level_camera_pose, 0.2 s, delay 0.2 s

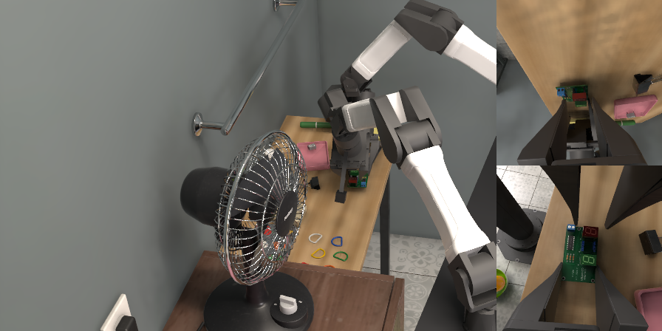R 151 1152 1577, -12 80 -59, -98 0 20, 44. L 130 1126 1518, 13 81 57, -98 2 20, 34. Camera 1906, -6 57 82, 99 10 0
R538788644488580441402500520044 L532781629513581557402502520034

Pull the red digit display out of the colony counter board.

R538788644488580441402500520034 L532783631513580558402501520034
